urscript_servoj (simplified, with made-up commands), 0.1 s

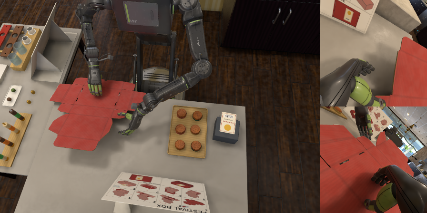R joints -34 36 -4 128 10 -35 16, 333 -254 798, 28 0 -96, 92 26 28, 51, tips 15 15 124, 21 80 125, 4 80 125, -12 81 122, -27 83 109. L joints 56 21 -82 78 49 -29 110, 549 -73 852, -5 -88 -47, -87 -19 45, 81, tips 15 1 125, 21 -95 126, 4 -95 125, -12 -95 122, -28 -96 107. Torso joints 458. Base. Camera 973 243 2011, -43 -9 -90, -14 99 -4
right: servoj([-0.5880, 0.6263, -0.0641, 2.2263, 0.1816, -0.6194, 0.2710])
right: rq_move(121)
right: set_thumb([0.015, 0.015, 0.124])
right: set_index([0.021, 0.080, 0.125])
right: set_middle([0.004, 0.080, 0.125])
right: set_ring([-0.012, 0.081, 0.122])
right: set_little([-0.027, 0.083, 0.109])
left: servoj([0.9736, 0.3743, -1.4372, 1.3604, 0.8570, -0.5121, 1.9153])
left: rq_move(40)
left: set_thumb([0.015, 0.001, 0.125])
left: set_index([0.021, -0.095, 0.126])
left: set_middle([0.004, -0.095, 0.125])
left: set_ring([-0.012, -0.095, 0.122])
left: set_little([-0.028, -0.096, 0.107])
set_torso([0.458])
set_base([0.000, 0.000, 0.0000])

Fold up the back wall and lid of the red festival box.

right: servoj([-0.5897, 0.6249, -0.0645, 2.2213, 0.1809, -0.6145, 0.2704])
right: rq_move(113)
right: set_thumb([0.015, 0.012, 0.125])
right: set_little([-0.027, 0.083, 0.110])
left: servoj([0.9887, 0.3084, -1.4586, 1.2861, 0.9415, -0.4663, 1.8343])
left: rq_move(39)
left: set_middle([0.004, -0.094, 0.125])
left: set_little([-0.028, -0.096, 0.106])
set_base([0.000, 0.000, -0.0002])
